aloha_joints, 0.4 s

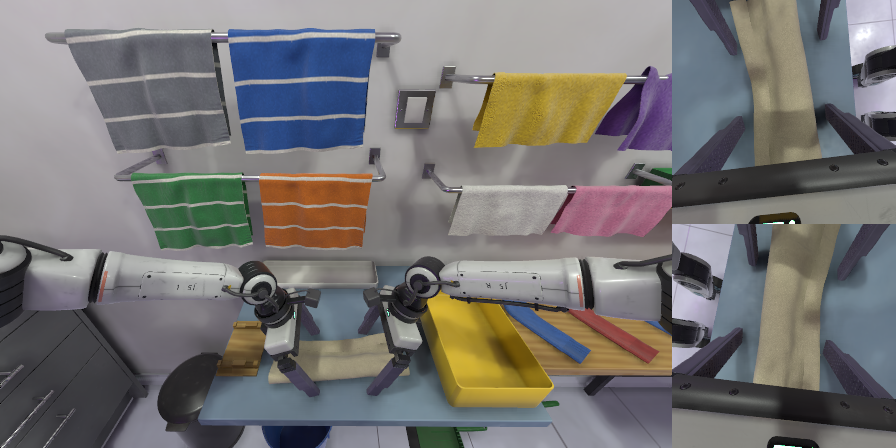R joints 86 30 -112 86 -77 50 -44, 487 -75 19, -2 34 -94, 100 6 0, 128. L joints 89 27 -118 88 -77 44 -33, 485 51 18, 2 -34 -94, -100 -5 0, 128. Torso joints 388. Base. Head 0 32. Camera 160 0 579, 85 0 -53, 0 -100 0
[1.561, 0.464, -2.053, 1.536, -1.353, 0.773, -0.575, 1.00, 1.505, 0.525, -1.962, 1.504, -1.340, 0.877, -0.772, 1.00, 0.388, 0.000, 0.000, 0.000, -0.001, 0.557]

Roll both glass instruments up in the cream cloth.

[1.550, 0.451, -2.037, 1.491, -1.331, 0.789, -0.610, 1.00, 1.493, 0.505, -1.944, 1.444, -1.317, 0.896, -0.814, 1.00, 0.388, 0.000, 0.000, 0.000, -0.001, 0.557]
